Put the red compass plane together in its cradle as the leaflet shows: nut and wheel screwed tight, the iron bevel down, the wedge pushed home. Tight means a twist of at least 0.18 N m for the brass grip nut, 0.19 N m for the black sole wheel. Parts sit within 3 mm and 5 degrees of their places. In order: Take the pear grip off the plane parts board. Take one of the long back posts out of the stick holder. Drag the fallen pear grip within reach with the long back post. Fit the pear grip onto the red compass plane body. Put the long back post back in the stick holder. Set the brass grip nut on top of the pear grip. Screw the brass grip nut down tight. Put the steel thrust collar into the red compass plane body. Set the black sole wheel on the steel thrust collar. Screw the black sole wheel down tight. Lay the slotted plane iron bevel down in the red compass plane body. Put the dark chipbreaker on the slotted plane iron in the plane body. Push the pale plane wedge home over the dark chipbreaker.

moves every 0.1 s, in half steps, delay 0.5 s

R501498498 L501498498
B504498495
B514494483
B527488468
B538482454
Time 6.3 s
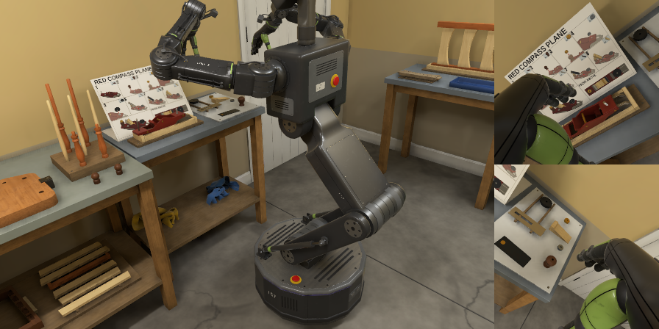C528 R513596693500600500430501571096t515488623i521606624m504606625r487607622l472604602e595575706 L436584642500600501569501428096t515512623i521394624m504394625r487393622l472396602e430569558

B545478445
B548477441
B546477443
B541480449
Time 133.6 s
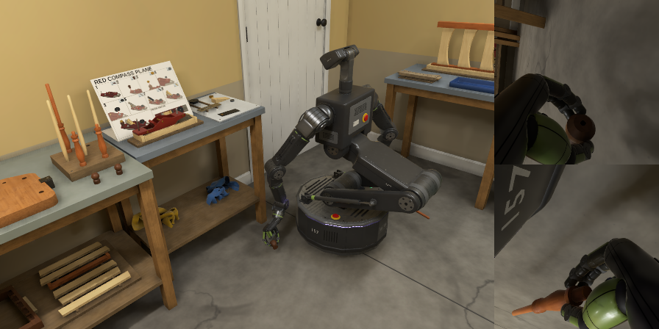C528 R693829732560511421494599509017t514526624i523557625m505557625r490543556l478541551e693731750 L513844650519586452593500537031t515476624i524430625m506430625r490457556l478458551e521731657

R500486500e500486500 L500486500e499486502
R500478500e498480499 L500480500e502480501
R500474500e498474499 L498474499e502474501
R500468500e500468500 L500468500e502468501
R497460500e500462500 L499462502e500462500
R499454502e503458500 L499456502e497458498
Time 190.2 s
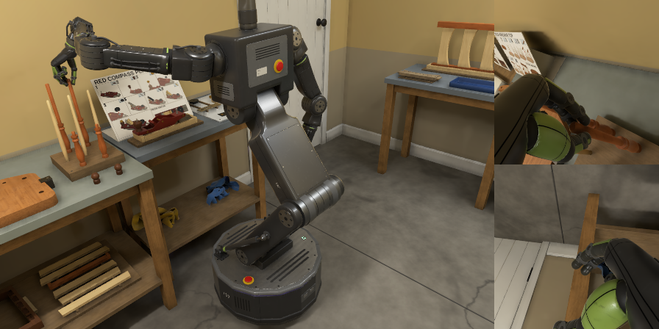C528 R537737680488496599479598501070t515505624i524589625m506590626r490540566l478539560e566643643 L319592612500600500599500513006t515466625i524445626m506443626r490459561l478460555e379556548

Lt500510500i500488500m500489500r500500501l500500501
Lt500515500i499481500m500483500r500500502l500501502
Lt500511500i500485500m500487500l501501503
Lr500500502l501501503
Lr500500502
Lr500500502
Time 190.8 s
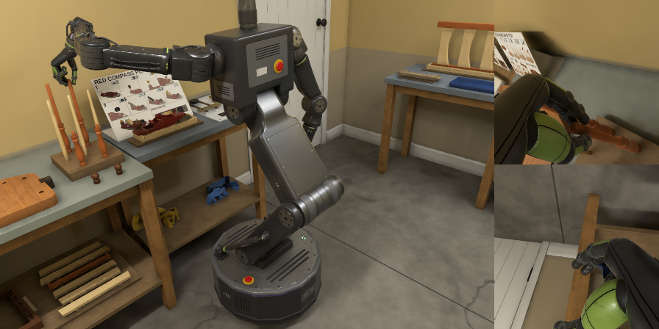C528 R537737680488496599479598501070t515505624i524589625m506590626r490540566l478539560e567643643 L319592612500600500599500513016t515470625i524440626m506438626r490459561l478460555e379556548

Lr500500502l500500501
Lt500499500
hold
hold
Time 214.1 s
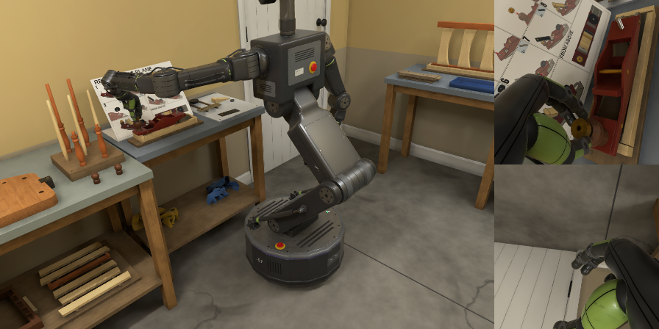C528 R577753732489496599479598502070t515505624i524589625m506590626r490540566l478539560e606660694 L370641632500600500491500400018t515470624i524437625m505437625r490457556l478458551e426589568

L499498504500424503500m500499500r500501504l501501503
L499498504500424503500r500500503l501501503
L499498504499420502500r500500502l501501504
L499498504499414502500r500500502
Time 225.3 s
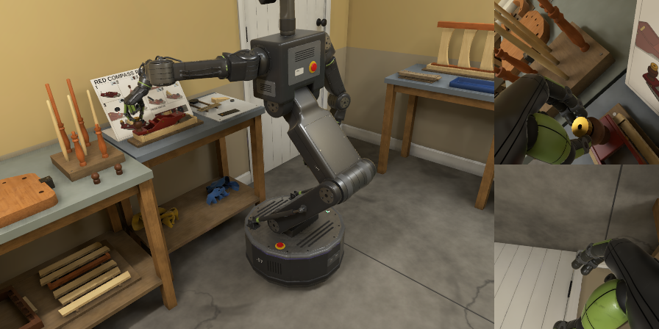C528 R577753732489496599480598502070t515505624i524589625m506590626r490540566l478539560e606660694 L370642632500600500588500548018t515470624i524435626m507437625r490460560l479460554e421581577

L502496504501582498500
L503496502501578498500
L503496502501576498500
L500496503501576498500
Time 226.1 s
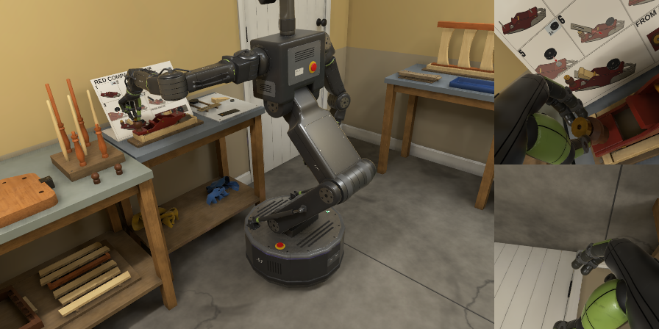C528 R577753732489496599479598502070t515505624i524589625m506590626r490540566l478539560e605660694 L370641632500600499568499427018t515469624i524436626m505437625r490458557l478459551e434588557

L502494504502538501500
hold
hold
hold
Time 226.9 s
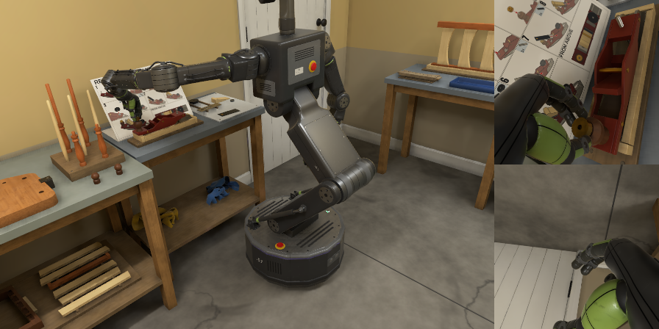C528 R577753732489496599479598502070t515505624i524589625m506590626r490540566l478539560e605659694 L370641632500600500491500400018t515470624i524436626m505437624r490458557l478459551e426584568

L504496501497430500500t500503500i500496500m500496500
L504498501499420502500t501505500i500493500m500493500r500501502l500501501
L502498501500422503500t501505500m500493500r500503503l500501503
L500500503500424500500m501496501r500501506
L499500504500424500500r500501504l501501505
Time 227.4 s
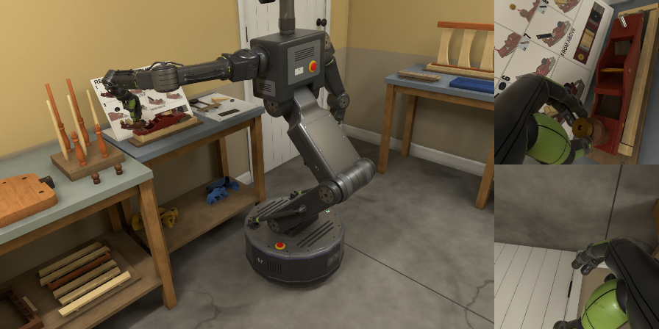C528 R577753732489496599480598502070t515505624i524589625m506590626r490540566l478539560e605659694 L370641632500600500503500400021t514472625i524436626m505437625r490458557l478459551e427584566

L499500504499424502500i499500500r500500504
L500500503499420502500l500500503
L500498503499416502500r500500502l500500502
L500498503499412502500r500500502l500500502
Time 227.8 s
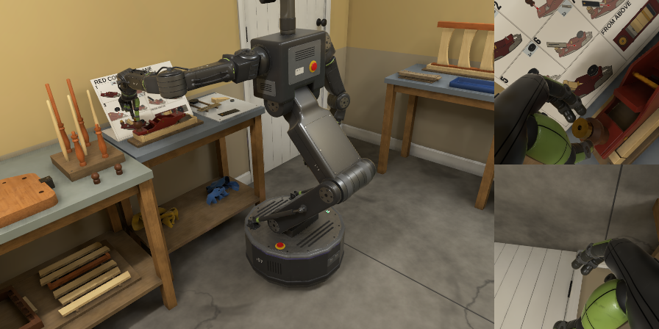C528 R577753732489496599479598502070t515505624i524589625m506590626r490540566l478539560e605659694 L370641632500600500552500415032t515476624i524429626m505430625r490460559l478460553e432587558

L500498503499408502500
Re502500501 L500500503499404502500r500500502e458474566
L500500503499402502500l500500501
L499496502497402500500
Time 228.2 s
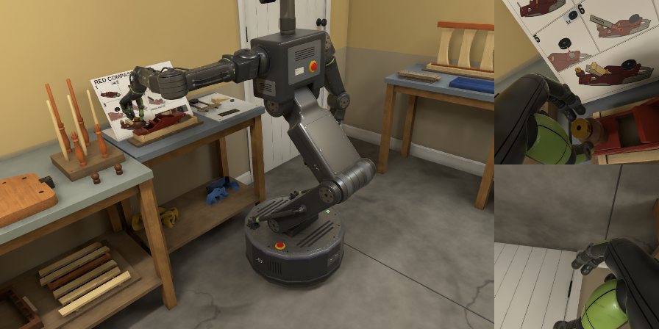C528 R577753732489496599479598502070t515505624i524589625m506590626r490540566l478539560e605659694 L370641632500600500590500457033t515477624i523429626m506429626r490460563l478460557e433587557

L502500501498400499500e464480588
L502500501497400500500
L502498501497402500500
L503500502498402499500e480496586
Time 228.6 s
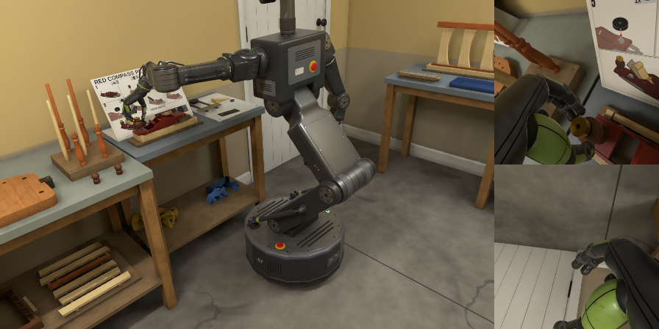C528 R577753732489496599479598502070t515505624i524589625m506590626r490540566l478539560e605659694 L371641633500600501597500525033t515477624i523429626m506429626r490460566l478460559e426584567

L502500501498402499500
L500498503498418499500
L502498501500456500500
hold
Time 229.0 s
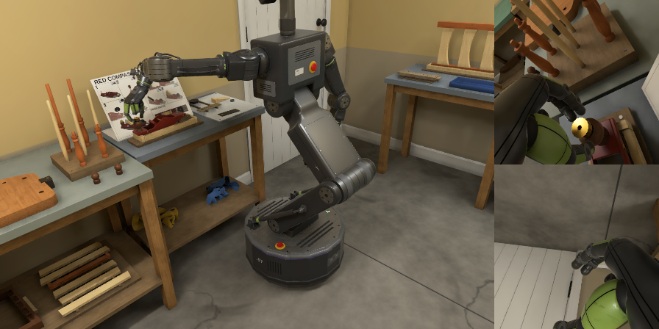C528 R577753732489496599480598501070t515505624i524589625m506590626r490540566l478539560e605660694 L370642632499600500554500584033t515477624i523429626m506429626r490460566l478460559e419580585

hold
hold
Lt500495500i500506500m500506500
L502498501500502500500
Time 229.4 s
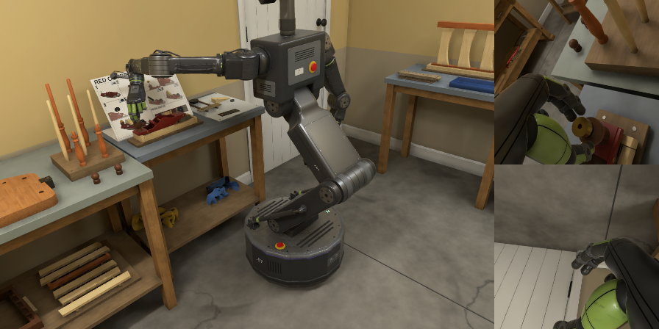C528 R577753732489496599480598501070t515505624i524589625m506590626r490540566l478539560e605660694 L370642633500600500493500600033t515477624i523429626m506429626r490460566l478460559e416581601

Lt500495500i500506500m500506500
L502498501500502500500t500495500i500507500m500506500
Li500502500m500506500
L502498501500504500500t499500500i500501499m500503499
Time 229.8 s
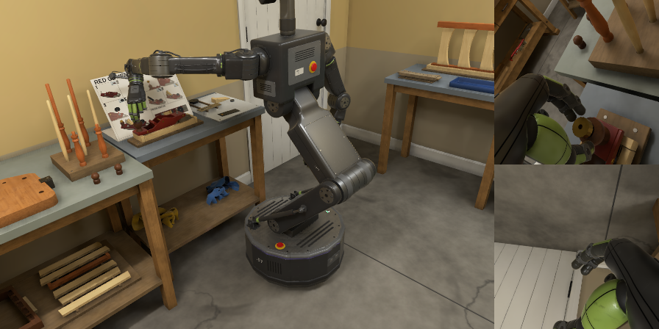C528 R577753732489496599480598502070t515505624i524589625m506590626r490540566l478539560e606660694 L370642633500600500491500600033t515477624i523429626m506429626r490460566l478460559e416581602

Lt500495498i500505498m500502498r500500499
L500498503500508500500t500490497i499508498m500504497r500500497l501500498
L500498503500540500500
L502496501500576500500t501491498r500500497l501499497
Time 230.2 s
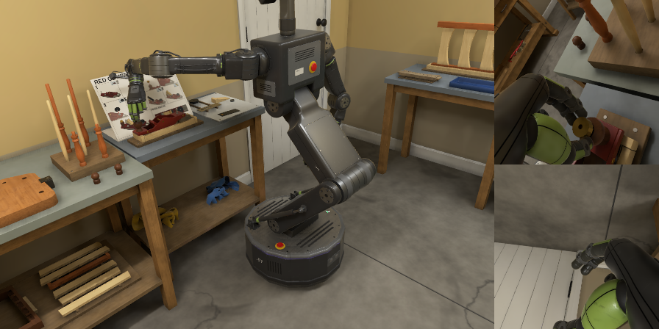C528 R577753732489496599480598502070t515505624i524589625m506590626r490540566l478539560e605660694 L371642632500600500492500600021t515472625i524435626m506437626r490460566l478460559e416581601

L502496501500594500500r500500497e514488429
L502496501501596498500t501490497m499505498r500500497l500500498
L500496503501596498500t501488497i499509497r500500497l500500498
L500496503500596500500t501487496i499510497m499506498r500500497l500500498
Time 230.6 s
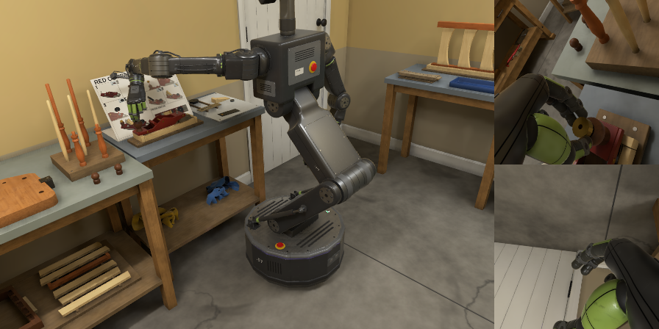C528 R577753732489496599480598502070t515505624i524589625m506590626r490540566l478539560e605660694 L371642632500600500500500600019t515471624i524436626m507437625r490460564l479460559e416581601

L500496503500596500500m500506498l500499498
L502496501501596498500r500499497l500499498
L503496502501598498500l500499498
L502496504501598498500
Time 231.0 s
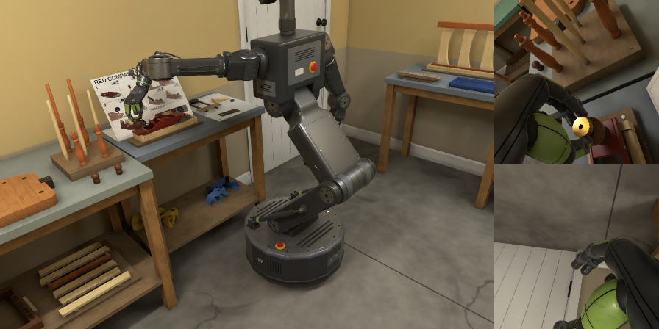C528 R577753732489496599479598502070t515505624i524589625m506590626r490540566l478539560e606660694 L371642632500600500564500577019t516470624i524435626m506438625r490460561l479460556e418579587

L502496504501592498500r499499499l500499498
L502496504501586498500
L502496504501580498500
L502496504502578497500r500498499
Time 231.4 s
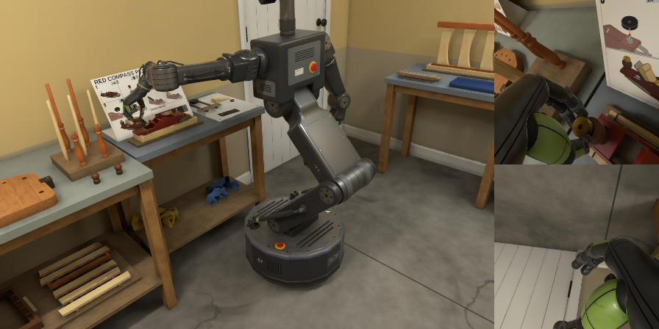C528 R577753732489496599480598502070t515505624i524589625m506590626r490540566l478539560e606660694 L370642632500600499600500505018t516470624i525436626m506438625r491460557l478459553e428585565

L502496504502576497500
L503496502502576497500
L503496502500578497500
L503496502500580497500e471484541
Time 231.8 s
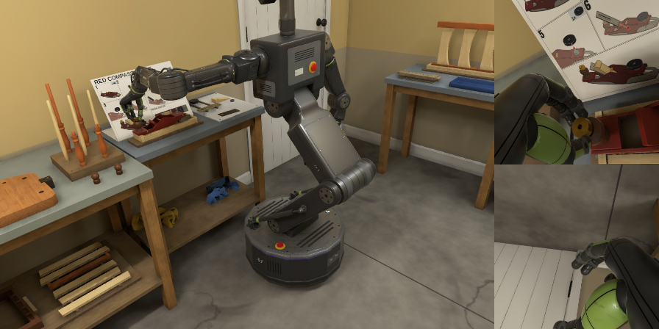C528 R577753732489496599479598502070t515505624i524589625m506590626r490540566l478539560e606660694 L370642632499600499586500449018t515470624i525436626m506438625r490459557l478458551e433588558

L502496501500584497500
Re498498499 L502494501501572498500e467482553
L503494502501538498500
hold
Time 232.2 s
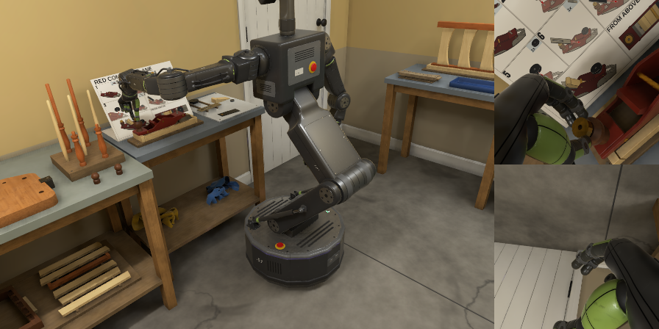C528 R577753732489496599480598502070t515505624i524589625m506590626r490540566l478539560e606660694 L370642632499600500545500411018t515470624i524436626m506438625r490457556l478458551e433588557

L503494500500502500500
hold
hold
Lt501493498i499505498m500503499
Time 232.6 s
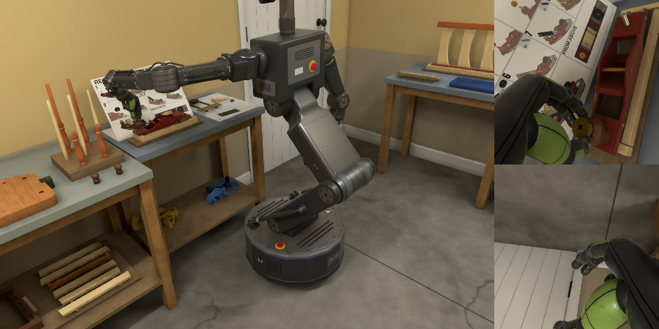C528 R577753732489496599480598501070t515505624i524589625m506590626r490540566l478539560e605659694 L369642632500600500492500400018t515471624i524437626m506439625r490457556l478458551e426584568

L504496501500492500500t500499500i500501500m500501500
L504496501497462500500t500502500i500498500m500498500
L504496501497430500500t500504500i500496500m500496500
L503498500499418502500t501506500i500492500m500492500r500501502l500501501
L502498501500422503500t500506500i499493500m500492499r500502504l500502503
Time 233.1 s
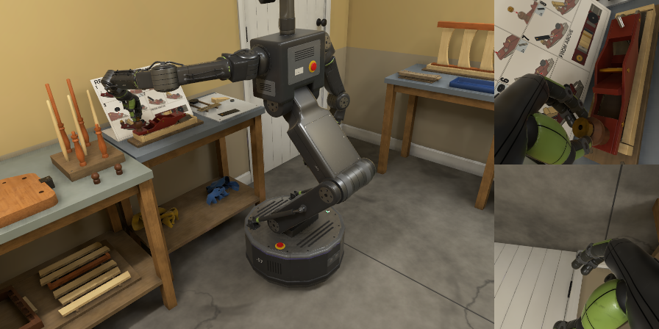C528 R577753732489496599480598502070t515505624i524589625m506590626r490540566l478539560e605659694 L369642632500600500491500400018t515471624i525436626m506438625r490457556l478458551e426584568

L500498503500424503500t500502500i499496500r500501503l501502506
L502498504499424502500m500498500r500501506l501501504
L502500504499424502500r500501505
L499498504499420502500i500501500r500500504l500500502
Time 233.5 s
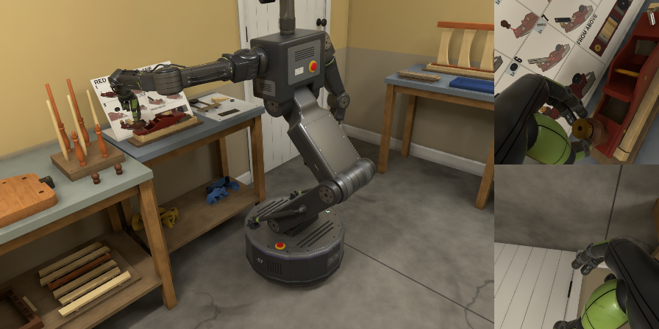C528 R577753732489496599479598502070t515505624i524589625m506590626r490540566l478539560e605659694 L370641632500600499526499403024t515474624i525434626m506435626r490457556l478458551e429585563

L500498503499418502500r500500502
L500500503500414503500r500500502
Re502500501 L500500503499406502500l500500502e465480549
L500498503499402502500r500500502
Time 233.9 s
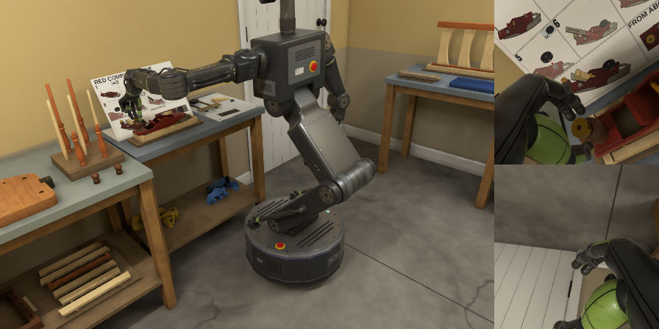C528 R577753732489496599479598502070t515505624i524589625m506590626r490540566l478539560e605659694 L370641632500600499574499433034t515477624i524428626m506428625r490459561l479460556e434587556

L498496503499402502500r500500501
L499502502497402500500l501501501e460474584
L502500501497400500500
L502498501497402500500e470480590
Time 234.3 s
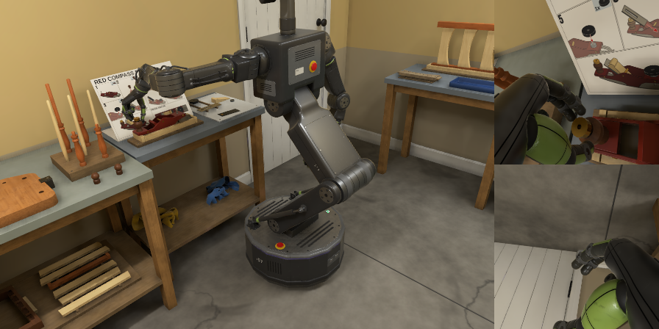C528 R577753732489496599479598502070t515505624i524589625m506590626r490540566l478539560e605659694 L371642632500600500599500489033t515477624i524429626m506429625r490459565l478460558e431586560

L503500502498402499500
L502498504498402499500
L503500502498402499500
L502498501500418500500
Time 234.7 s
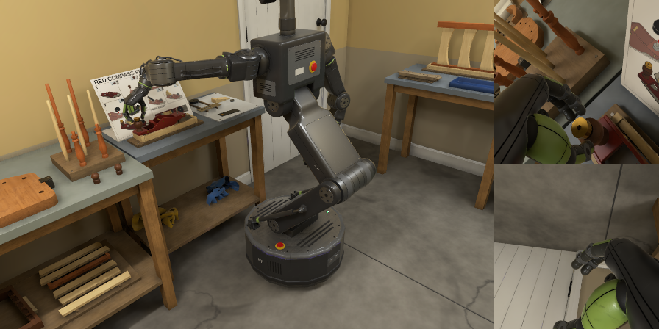C528 R577753732489496599479598502070t515505624i524589625m506590626r490540566l478539560e605659694 L370642632499600500581500558033t515477624i524429626m506429625r490459566l479461559e422581576

L502498501500456500500
hold
hold
hold
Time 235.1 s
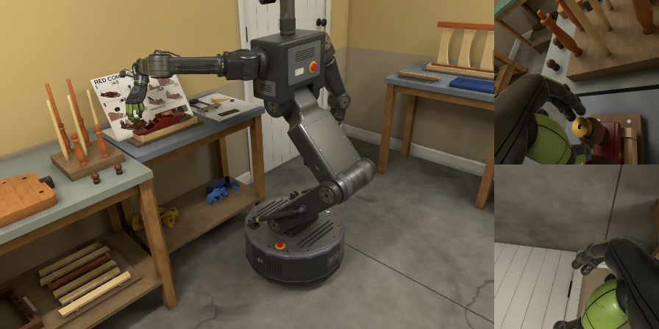C528 R577753732489496599480598501070t515505624i524589625m506590626r490540566l478539560e606660694 L371642633500600500520500598033t515477624i524429626m506429625r490460566l479461560e417579594

Lt500496500i500506500m501505500
L500498503500502500500
Lt500496500i500506500m500505500
L502498501500502500500t500497500i500504500m500505500
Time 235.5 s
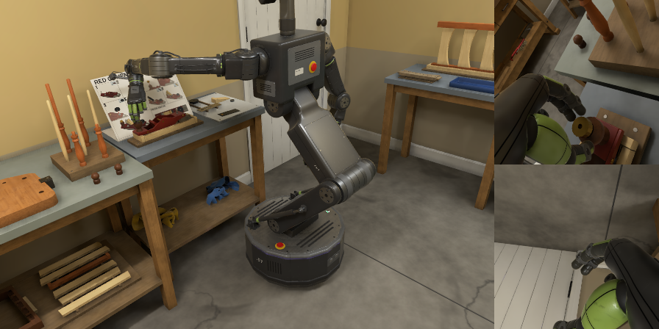C528 R577753732489496599480598502070t515505624i524589625m506590626r490540566l478539560e606660694 L371642633500600500491500600033t515477624i524429626m506429625r490460566l479461560e416581602

Lt500497500i500501499m500505500
L502498501499502502500t500497500m500505500
Lt500501500m500503500
L502498501500510500500t500496499i499506499m500502499r500500499e501492496
L502498501501542498500t500492498i499508499m500504498r500500497l500500497e503484475
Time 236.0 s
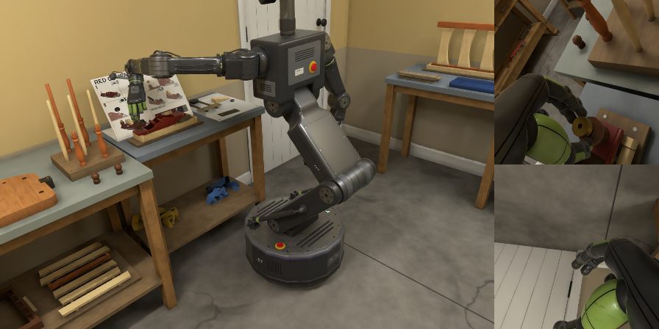C528 R577753732489496599480598502070t515505624i524589625m506590626r490540566l478539560e605660694 L371642633500600500492500600025t515473624i524434626m507433625r490460566l479461560e416581602

L502498501501576498500t500493498i499506499
L502498501500594500500t500492498i499506498r500500497l501500497
L500498500500596500500t500491498i499507498m499504498r500500497l501499497
L500496503501596498500t500490497i499508498m499505498r500500497
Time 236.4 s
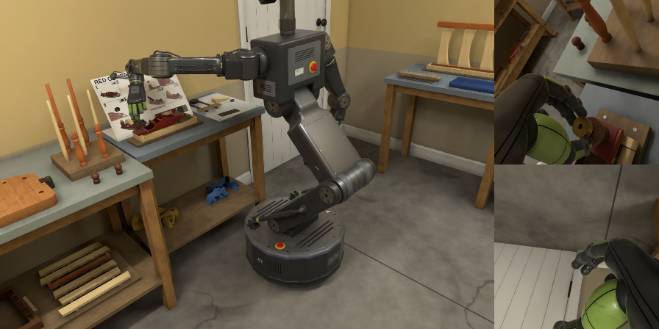C528 R577753732489496599479598502070t515505624i524589625m506590626r490540566l478539560e605660694 L371642633500600499493501600021t515472624i524434625m507437626r490460566l479461560e416581601

L500496503501596498500t501488497r500500497l500500498
L500496503501596498500t501493498i499507498m500503498r500500497l500500498
L500496503501598498500t501491498i499508498m500504498l500500498
L502496504501598498500t501492498r500499497l500499498
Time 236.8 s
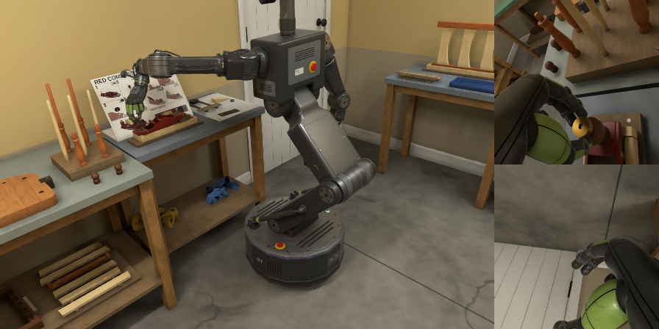C528 R577753732489496599479598502070t515505624i524589625m506590626r490540566l478539560e605659694 L371642632500600500541500591019t515471624i524435625m507438625r490460563l479461557e417579591

L502496504501596498500t501491498
L502496504501592498500t501489497i499509497m500505498l500499499
L502496504501586498500i499510497m500506498r499499499l500499499
L502496504501582498500
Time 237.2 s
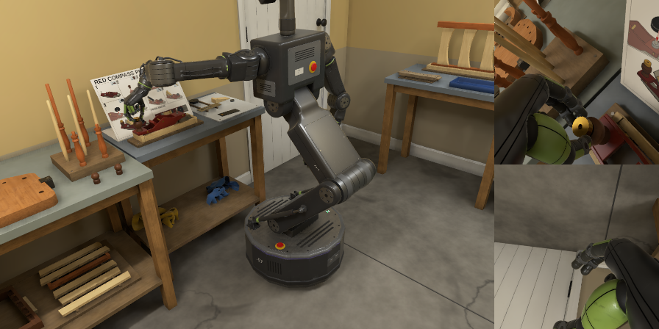C528 R577753732489496599479598502070t515505624i524589625m506590626r490540566l478539560e605659694 L370642632500600500591500541018t515470624i524435626m506438625r490460560l479460554e423582573

L502496504501578498500r499499499l500499499
L502496504502576497500r500498499
L503496502502574497500
L503496502502574497500
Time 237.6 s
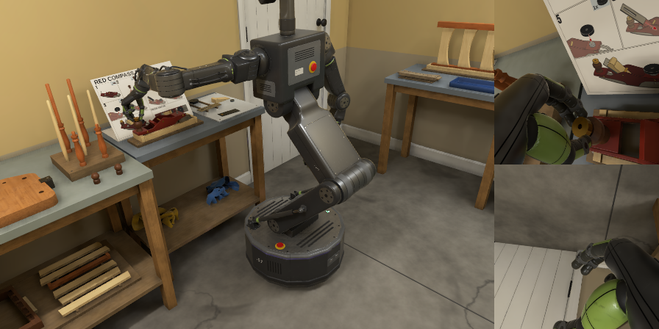C528 R577753732489496599479598502070t515505624i524589625m506590626r490540566l478539560e605659694 L370642632500600499596500470018t515470624i524435626m506438625r491459557l479459552e432587559

L503496502501578498500
Re500502500 L502496501500584497500e464478553
L503494502501574498500
L503494502501542498500
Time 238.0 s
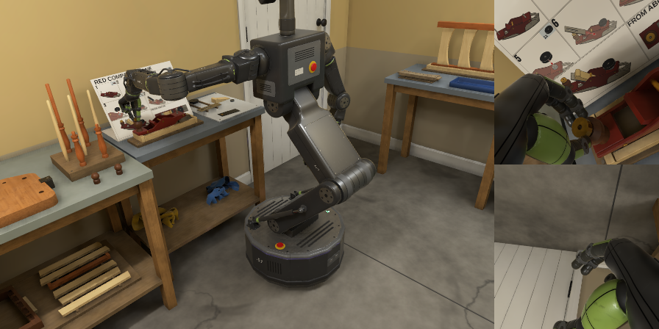C528 R577753732489496599479598502070t515505624i524589625m506590626r490540566l478539560e605659694 L370642632499600499563499422018t515470624i524436625m505438625r490458556l478458551e434588557

Lt502488497m501504499
L503494500
hold
hold
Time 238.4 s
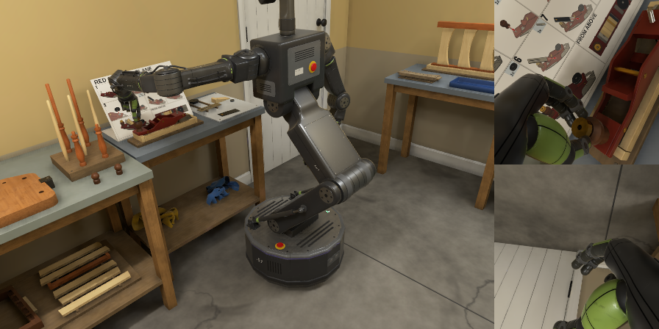C528 R577753732489496599480598502070t515505624i524589625m506590626r490540566l478539560e605660694 L370642632500600499509499400018t514470624i524436625m505438625r490457556l478458551e428585564

Lt501492498i499505499m500502499
L503496500500492500500t500499500i500501500m500501500
L504496501497462500500t500502500i500498500m500498500
L504496501497430500500t500504500i500496500m500496500
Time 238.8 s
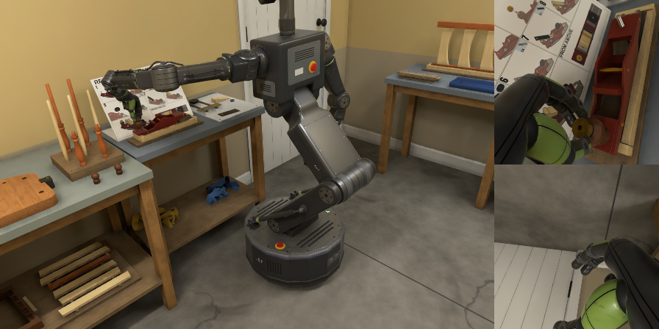C528 R577753732489496599480598502070t515505624i524589625m506590626r490540566l478539560e605660694 L370642632500600500491500400018t515471624i524437625m506438625r490457556l478458551e426584568

L503498500499418502500t501506500i500493500m500492500r500501501l500501501
L502498501499420502500i500494500m500492499r500501502
L500498503499422502500t500503500i499497500r500502506l501502505
L499498504500424503500m500498500r500501504l500501504
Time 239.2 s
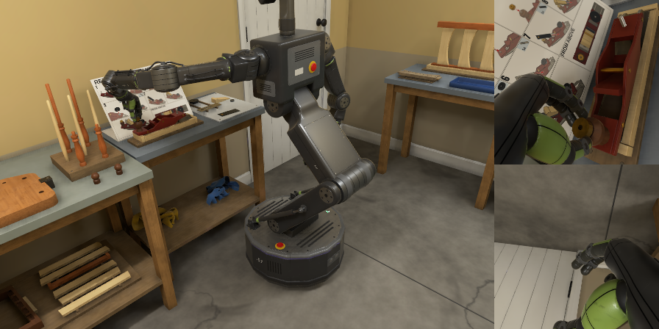C528 R577753732489496599480598502070t515505624i524589625m506590626r490540566l478539560e605660694 L370642632500600500496500400020t514472624i525436626m506438626r490457556l478458551e426584568

L500498503500424503500m500501500r500502507l501501506
L502498504499420502500t500499500r500501505
L500500503499416502500m500501500l501501503
L499500504499414502500r500500502
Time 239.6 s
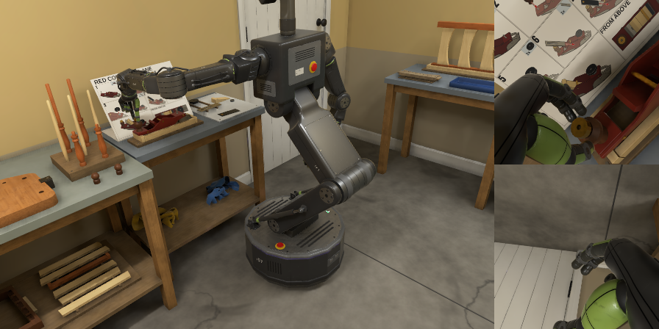C528 R577753732489496599479598502070t515505624i524589625m506590626r490540566l478539560e605660694 L370641632500600499552499415033t515477624i525430625m506429625r490458557l478459552e432587558

L500500503499408502500l500500501e467476550
L500500503499402502500l500500501
L500498503499402502500e456468582
L500500503497402500500
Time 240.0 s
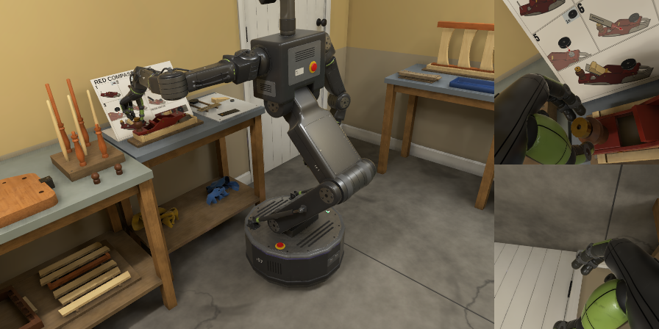C528 R577753732489496599479598502070t515505624i524589625m506590626r490540566l478539560e605660694 L371641632500600500590500457033t515477624i524430625m506429625r490460565l479460558e433588557

L502496501497400500500
L503500502497402500500
L500500503497402500500e476490589
L500500503498402499500
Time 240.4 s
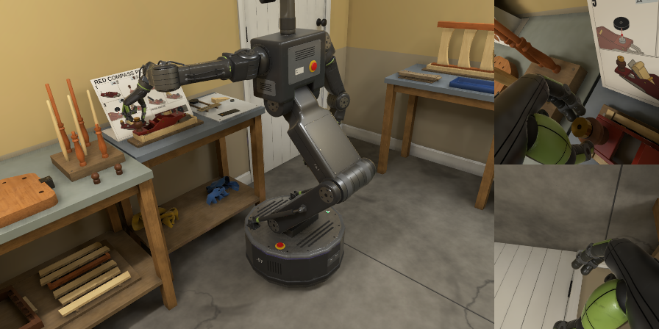C528 R577753732489496599479598502070t515505624i524589625m506590626r490540566l478539560e605659694 L371642632500600501597500525032t515477624i524430625m506429625r490460566l479461559e426583567

L503498502500402500500
L503500502500418500500
L502498501500456500500
L502498501500488500500
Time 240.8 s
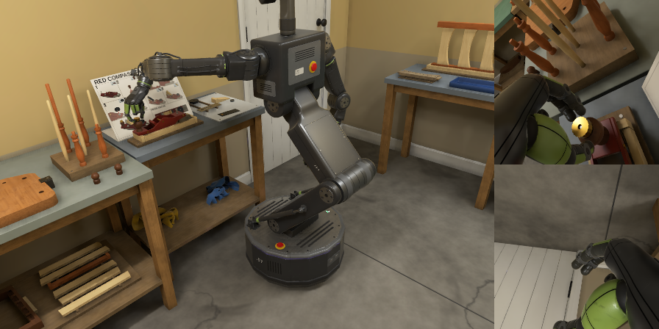C528 R577753732489496599479598502070t515505624i524589625m506590626r490540566l478539560e605659694 L371642632499600500555500584032t515477624i524430625m506429625r490460566l479461559e419579585

hold
hold
Lt500495500i500505500m500505500
hold
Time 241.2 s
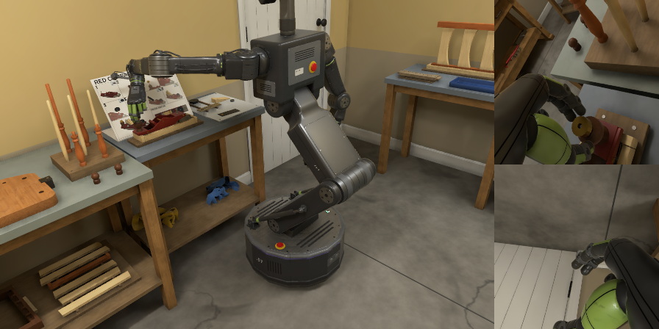C528 R577753732489496599480598501070t515505624i524589625m506590626r490540566l478539560e606660694 L371643633500600500493500600032t515477624i524430625m506429625r490460566l479461559e416581601

L502498501500502500500i500505500m500505500
Lt500496500i500503500m500505500
L502498501500502500500t500496500i500501500m500505500
Lt500496500m500505500
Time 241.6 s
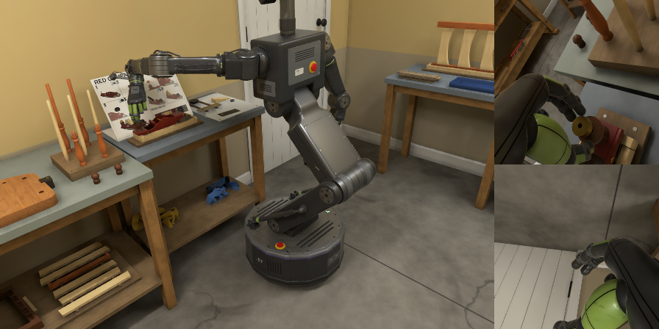C528 R577753732489496599480598502070t515505624i524589625m506590626r490540566l478539560e606660694 L371643633500600500492500600032t515477624i524430625m506429625r490460566l479461559e416581602

L502498501500502500500t500499499i500503499m500501499
L502498501500510500500t500494498i499506498m500503498r500500499l500500499
L500498500500542500500t500490497i499508498m500504498r500500497l501500497e503486475
L500496500500576500500i499507499
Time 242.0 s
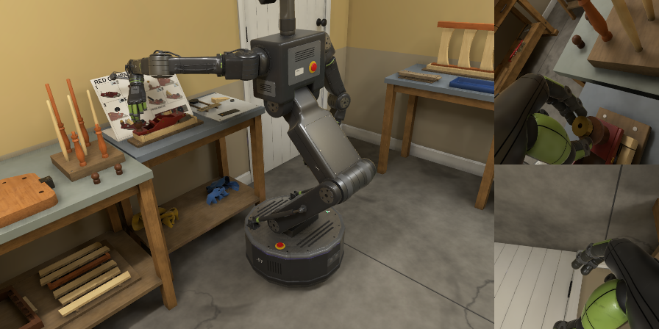C528 R577753732489496599480598502070t515505624i524589625m506590626r490540566l478539560e606660694 L371643633500600500492500600022t515471624i524434626m506436625r490460566l479461559e416581601

L500496500500594500500t501490498r500500497
L500496500500596500500t501489497i499507498m500504498r500500497l501500498
L499496502501596498500t502488497i499508498m500505498l500500498
L500496503501596498500t502487496i499508497r500500497l500500498
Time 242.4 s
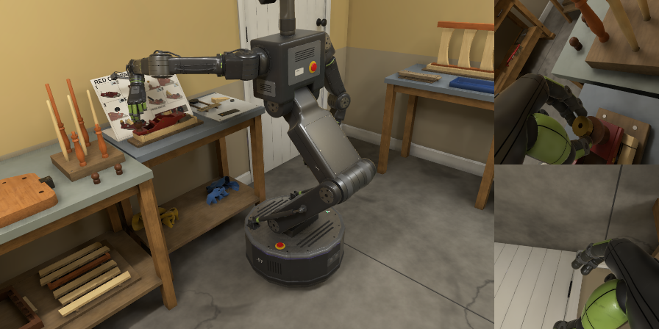C528 R577753732489496599480598502070t515505624i524589625m506590626r490540566l478539560e606660694 L371643633500600500500500600019t515471624i524435625m506437625r490460566l479461559e416581601

L500496503501596498500t501492498i499506498m500503499r500500497l500500498
L502496501501596498500t501490498i499507498l500499498
L502494504501596498500t501489497i499508498m500504498r500499497l500499498
L502496504501596498500t501488497i499509498m500506498l500499498
